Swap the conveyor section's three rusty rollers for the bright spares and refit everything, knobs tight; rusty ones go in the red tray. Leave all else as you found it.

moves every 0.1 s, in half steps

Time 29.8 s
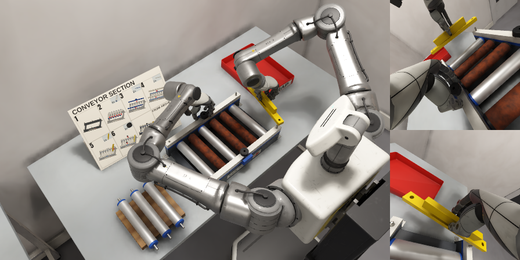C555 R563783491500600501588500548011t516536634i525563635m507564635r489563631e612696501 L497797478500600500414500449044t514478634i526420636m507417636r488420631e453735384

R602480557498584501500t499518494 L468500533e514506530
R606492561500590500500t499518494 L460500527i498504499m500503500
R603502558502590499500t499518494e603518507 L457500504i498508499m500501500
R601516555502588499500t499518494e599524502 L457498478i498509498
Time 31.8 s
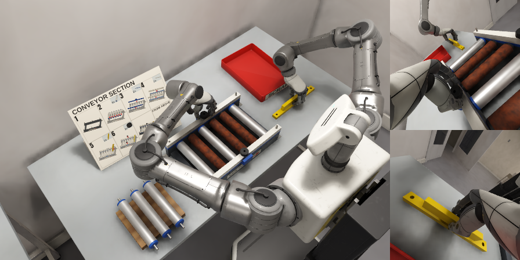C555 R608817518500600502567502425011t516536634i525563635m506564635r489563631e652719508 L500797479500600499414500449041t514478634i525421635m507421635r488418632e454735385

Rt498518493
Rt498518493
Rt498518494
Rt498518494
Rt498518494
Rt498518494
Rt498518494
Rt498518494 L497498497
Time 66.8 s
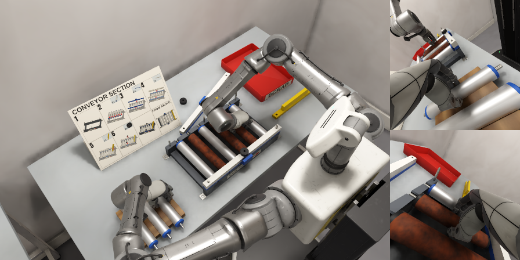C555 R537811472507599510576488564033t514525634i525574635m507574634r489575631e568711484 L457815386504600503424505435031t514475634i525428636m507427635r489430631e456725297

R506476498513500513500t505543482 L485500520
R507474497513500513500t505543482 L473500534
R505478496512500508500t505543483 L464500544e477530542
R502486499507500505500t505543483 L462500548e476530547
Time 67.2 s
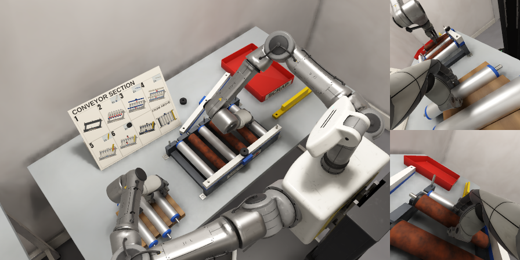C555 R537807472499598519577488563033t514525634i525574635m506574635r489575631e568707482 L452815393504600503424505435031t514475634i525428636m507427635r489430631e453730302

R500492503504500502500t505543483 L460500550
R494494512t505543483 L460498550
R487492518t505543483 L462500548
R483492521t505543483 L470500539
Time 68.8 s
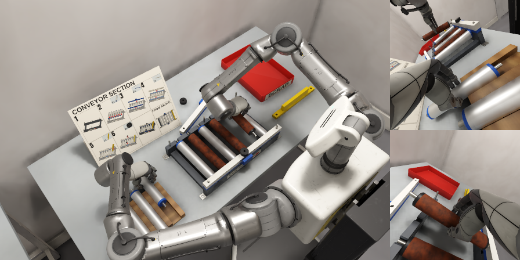C555 R532793478500598520577488563033t514525634i525574635m506574635r489575631e572698483 L440815407504600503424505435031t514474634i526427636m507428635r489431631e447738315

R503494500t504543482 Lt501493499i499505499m500501500
R509488511t504543482 L502498499t500498500i500502499
R516478526t504543482 Lt500501500i501500500m500499500
R527462553500500497500t504543482 L503496500i501499500r500499500
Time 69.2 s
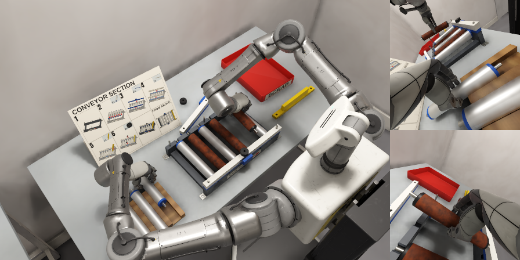C555 R533791481499598520577488563033t514525634i525574635m506574635r489575631e575697484 L439815407504600503424505436032t514475634i525427636m507427635r490431631e447738315

R537448575501500494500t504543482 L503498500500500500500t500501500m500499500r500498500
R544444590501500492500t504543482e560466524 L503504500501500494500t500501500i500499500m500498500
R548448598501500492500t504543482e560470521 L502512499501500492500t500503500i500497500m500496500r500496500
R549458602501502492500t504543482e559480522 L500518500501500489500t499505500i499493499m500494500r500493500
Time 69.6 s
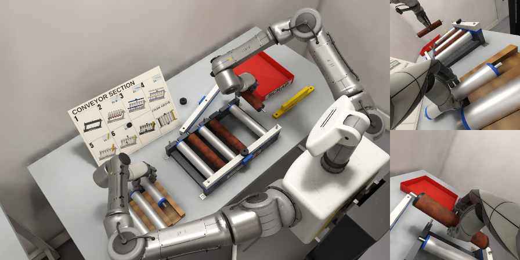C555 R543780502505598520576483563033t514525634i525574635m506574635r489575631e588689489 L439817407508600504424509436038t514478634i526424636m507424635r489427631e447740316

R551466605501502492500t504543482 L500518500501500489500r499493500
R552474607504500492500t504543482 L501510502i499497500r499494500
R554482608504500492500t504543482 Lt500502500
R551492608504500492500t504543482 L502502496i500501500
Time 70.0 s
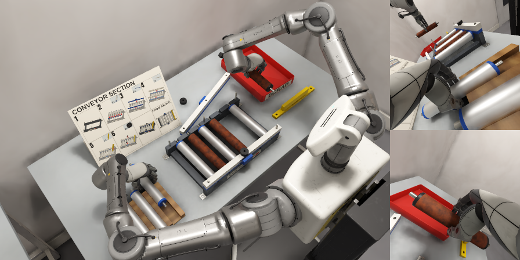C555 R554776525512597520575478562033t514525634i525574635m506574635r489575631e601688494 L440819408512599504424512436043t514479634i525420636m507420635r489420631e447742318

R551500608502500490500t504543482m500487495
R551508608502500490500t504543482
R551518608502500493500t504543482
R549532602502500493500t504543482
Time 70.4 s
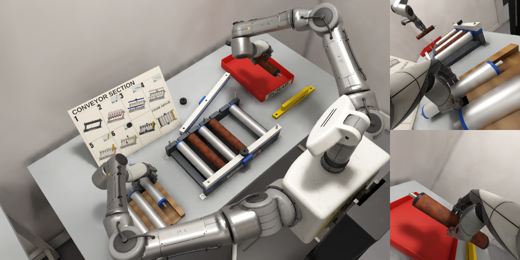C555 R565779548518596520574473562033t514525634i525574635m507574635r489575631e607693499 L440819407512599504424512436042t514479634i525420635m507420635r489419631e447742318

R548544598504500492500t504543482e495548519
R544556593504500492500t504543482e495562522 Lt500503500
R540566588503500495500t504543482e497580528
R538572580503500495500t504543482e494584525
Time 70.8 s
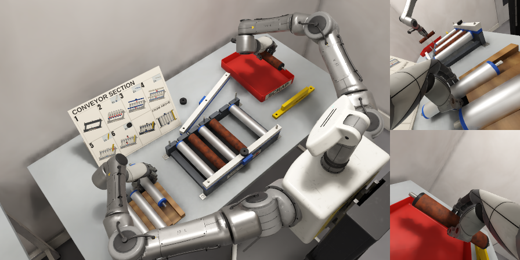C555 R574792568524595520573469561033t514525634i525574635m507574635r489575631e608705504 L440819407512599504424512436042t514479634i525420635m507420635r489419631e447742318

R534572568t504543482e484578518 Lt499504500
R522554547503498497500t504543482e483562511
R513532528503498497500t504543482e487544506
R504512512t504543482e488524502
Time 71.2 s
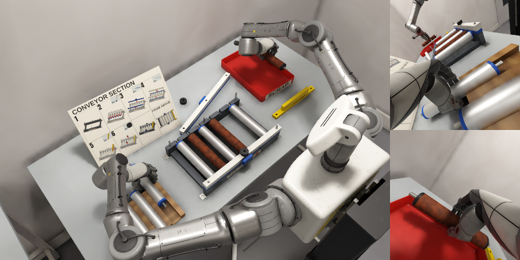C555 R579803578526594521572466561033t514525634i525574635m507574635r489575631e607717507 L440819408512599504424512436043t514479634i525420635m507420635r489419631e447742317

Rt504543482
R500498497t504543482
Rt504543482
Rt504543482
Rt504543482
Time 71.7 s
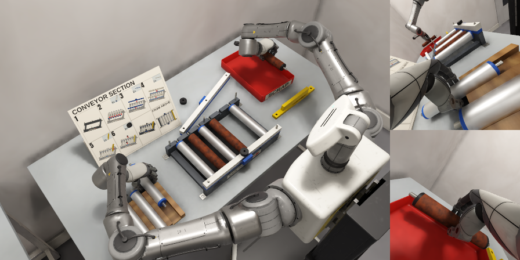C555 R579803579526594522572466561033t514525634i525574635m507574635r489575631e606718507 L440819408512599504424512436043t514479634i525420635m507420635r489419631e447742318

Rt504543482 Lt499504500
Rt504543482
R499494496t504543482
R498494494t504543482
Rt504543482
Rt504543482
Rt504543483
Rt504543483
Rt504543483 Lt500501500i500504500m500504500r500503500
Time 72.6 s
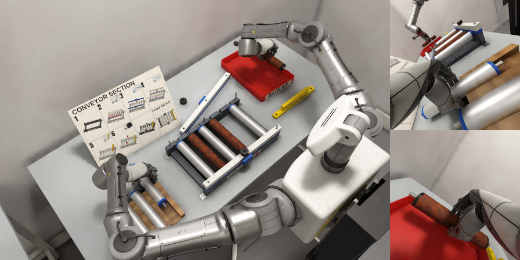C555 R578803578526594522572466561033t514525634i525574635m507574635r489575631e606718507 L440819408512599504424512436043t514480634i525420635m507420635r489419631e447742318

Rt504543482 Lt500499500i500505500m500505500r500505500
Rt504543483 Li500505500m500505500
Rt504543483 Li500505500m500505500r500505500
Rt504543483 Lt500499500i500501500m499500500r500505500
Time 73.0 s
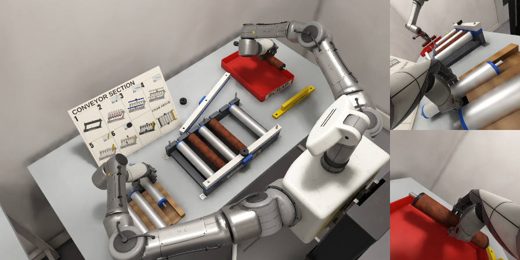C555 R578803578526594522572466561033t514525634i525574635m507574635r489575631e606718507 L440819407512599504424512436037t514478634i525425636m507425635r489424631e447742317

Rt504543483 Lt501483497i499508498m499504499r500506500
Rt504543483 Lt503467490i498517495m499508497r500504499
Rt504543483m499487495 Lt505456483i498523492m500512495r500506498
Rt504543483 L502492499t505458483m500512495r500507498
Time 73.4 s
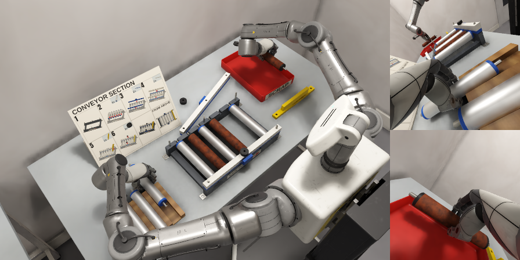C555 R578803578526594522572466561033t514525634i525574635m507574635r489575631e606718507 L439819407512599504424512436033t514475634i525426635m506426635r488426631e447742317

Rt504543483 L502480499t505458483i498525491m500514495
Rt504543483 L502460499t504458483
Rt504543483e494506499 L503438497500500500500t504458483e498472501
R505502496500502500500t504543483 L504430499t504458483e500468500
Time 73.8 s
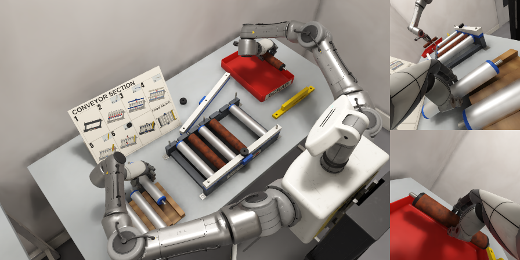C555 R578803578526594522572466561033t514525634i525574635m507574635r489575631e606718507 L439812407512599504424512436033t514475634i526427635m507426635r488426631e447739316

R505512491500508500500t504543483 L503442500t504458483
R504528489500510500500t504543483 L503464500t504458483
R502544490500506500500t504543483 L500480500t504458483
R501550494500502500500t504543483 Lt504458483
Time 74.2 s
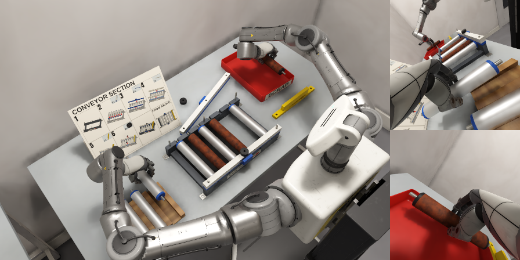C555 R579807577527594520575466557033t514525634i525574635m506574635r489575631e604723507 L439804407512599504424512436033t514475634i526427635m507426635r488426631e447735315

R503548497t504543483 Lt504458483
R504536499t504543483 Lt504458483
R503526497t504543483 Lt504458483
R503512497t504543483 Lt504458483
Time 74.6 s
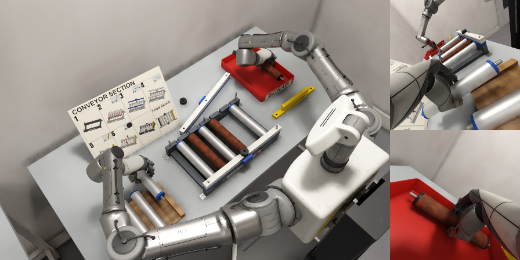C555 R579818576527594520575466557033t514525634i525574635m506574635r489575631e602730507 L439804407512599504424512436033t514475634i526427635m507426635r488426631e447735315

R503502497t504543483 Lt504458483
Rt504543483 Lt504458483
Rt504543483 Lt504458483
Rt504543483 Lt504458483
Rt504543483 Lt504458483
Rt504543483 Lt504458483
Rt504543483i497477493 L506494501t504458483
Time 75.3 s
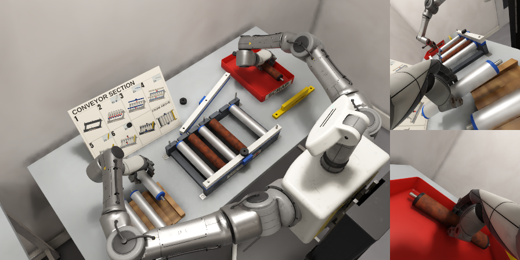C555 R579819576527594520575466557033t514525634i525574635m506574634r489575631e602730507 L439804407512599504424512436033t514475634i526427635m507426635r488426631e447735315

Rt504543483 Lt504458483
Rt504543483 Lt504458483
Rt504543483 Lt504458483
Rt504543483 Lt504458483
Rt504543483 L506494501t504458483
Rt504543483 L513484507t504458483
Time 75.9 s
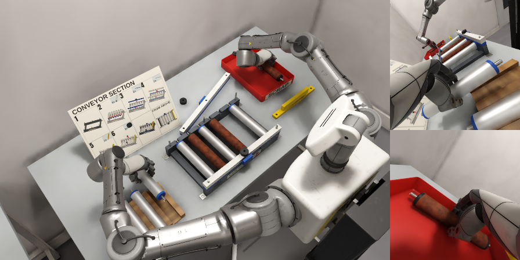C555 R578819576527594520575466557033t514525634i524574635m506574634r489575631e602730507 L440804407512599504424512436033t514475634i526427635m507426635r488426631e447735315

Rt504543483 L525470516t504458483
Rt504543483 L544448529501500502500t504458483
Rt504543483 L561430541504500502500t504458483
Rt504543483 L574422551505500503500t504458483
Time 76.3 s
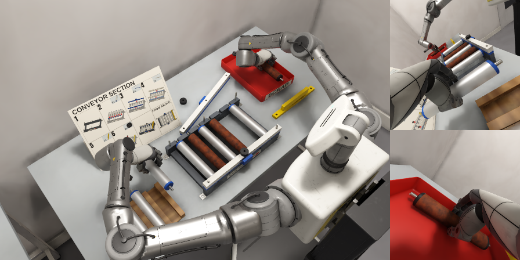C555 R578819576527594520575466557033t514525634i524574635m506574634r489574631e602730507 L450793415511599506424512436033t514475634i526427635m507426635r488426631e447732316

Rt503543483 L582424557505500503500t504458483e494476531
Rt503543483 L587432561505500503500t504458483
Rt503543483 L591442565505500503500t504458483
Rt503543483 L595456567505500503500t504458483
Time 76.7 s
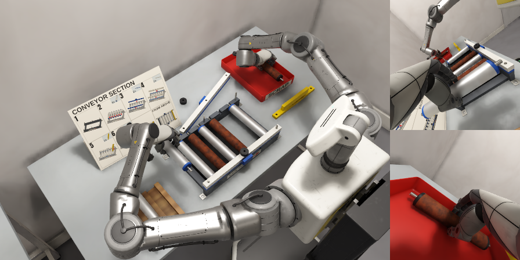C555 R579819576527594520575466557033t514525634i524574635m506574634r489574631e602730507 L468780429508599508424511436033t514475634i526427635m507426635r488426631e446727322

Rt503543483 L599468569505500503500t503458483e489500566
Rt503543483 L600480571507500502500t503458483r501508498e489506573
Rt503543483 L602490572507500502500t503458483m500513496e491510582
Rt503543483 L600498571508500504500t503458483e495512586
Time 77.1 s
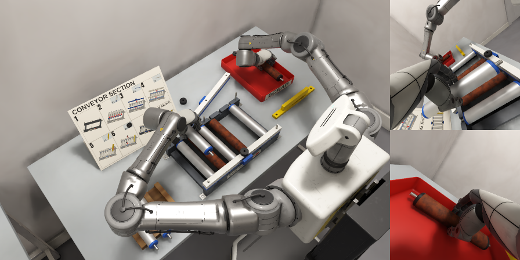C555 R579819576527594520575466557033t514525634i524574635m506574634r489574631e602730507 L488777444505599512424511436033t514475634i526427635m507426635r489426631e444728337

Rt503543483 L602502572508500504500t503458483e498516594
Rt503543483 L600510571507500505500t503458483m499513495e503520600
Rt503543483 L599518569505500503500t503458483e510526605
Rt503543483 L598530568507500502500t504458483e517540607
